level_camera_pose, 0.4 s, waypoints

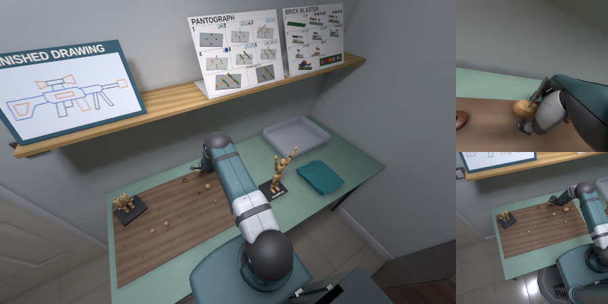R -182 916 689, -34 94 1, 2 0 100, 30, tips 15 16 124, 15 78 126, 6 44 75. Base. Head -28 47. Camera 947, 0 73 68, 100 0 0
R454729422466594501502500600030t500500500i500500500m500500500 B500500500 E500500

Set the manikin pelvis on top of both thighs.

R454730422466594501503500600028t500503500i500498500
